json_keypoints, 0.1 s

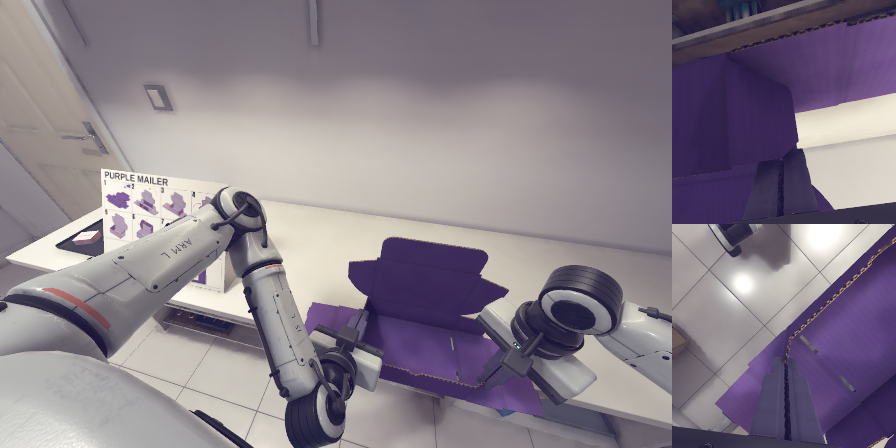R 411 -149 58, -1 0 -100, 64 77 0, 2. L 431 108 51, 87 5 -49, -6 100 0, 2. Base. Head 26 38. Camera 147 37 550, 71 35 -62, 44 -90 0
{"right": {"points": [412.1, -149.3, 178.0, 404.3, -157.4, 58.1, 418.3, -140.8, 58.0]}, "left": {"points": [326.9, 102.4, 110.3, 430.5, 119.2, 51.0, 431.7, 97.5, 51.0]}, "base": [0.0, 0.0, 0.000], "head": [0.454, 0.665]}

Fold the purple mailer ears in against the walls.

{"right": {"points": [411.4, -149.8, 173.6, 402.8, -158.0, 53.7, 415.8, -142.3, 53.5]}, "left": {"points": [326.0, 114.3, 108.2, 430.1, 124.3, 48.0, 429.5, 99.4, 48.1]}, "base": [0.0, -0.1, 0.000]}
